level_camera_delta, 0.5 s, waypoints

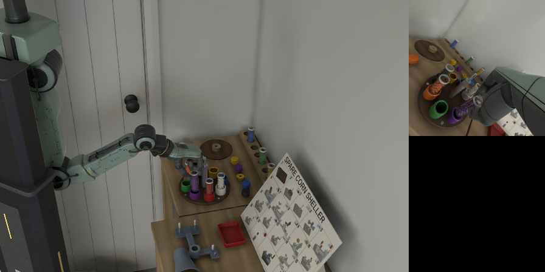R -25 1293 1540, 24 97 -5, 90 -21 38, 11, tips 20 36 149, 21 77 150, 8 54 75, -13 52 68. Base. Camera 1415, 1 59 81, 100 -1 0

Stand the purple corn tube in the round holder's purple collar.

R499530500500500500502t500499500i500501500m500500501r500500500 B500500500
